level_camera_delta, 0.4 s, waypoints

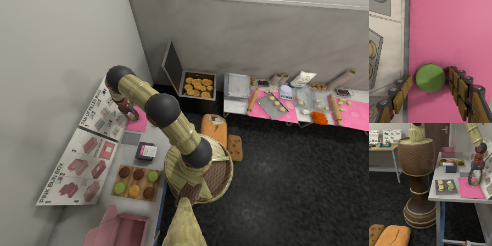R -437 1001 543, 1 100 0, 100 -1 -2, 68. Base. Camera 1031, 0 90 44, 100 -1 0

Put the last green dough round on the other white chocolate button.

R500502500500500501500 B500500500
